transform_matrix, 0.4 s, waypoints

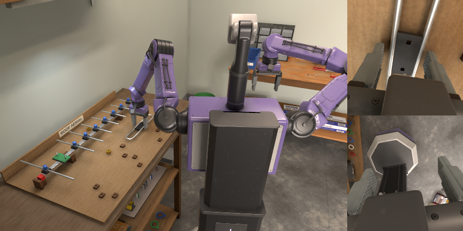R 381 -188 300, 0 0 -100, 0 -100 0, 94. L 427 436 37, 0 0 -100, -33 -94 0, 62. Base. Camera -814 158 859, 85 6 -52, 7 -100 -1
right matrix: 1.000 0.001 0.001 0.381 0.001 -1.000 0.001 -0.188 0.001 -0.001 -1.000 0.300; gripper: 0.094
left matrix: 0.943 -0.334 0.002 0.427 -0.334 -0.943 0.004 0.436 0.001 -0.004 -1.000 0.037; gripper: 0.062
base: 0.000 0.000 0.000

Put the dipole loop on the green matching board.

right matrix: 1.000 0.001 0.001 0.381 0.001 -1.000 0.002 -0.188 0.001 -0.002 -1.000 0.300
left matrix: 0.942 -0.335 0.002 0.427 -0.335 -0.942 0.002 0.436 0.002 -0.003 -1.000 0.034
base: 0.000 0.000 0.001
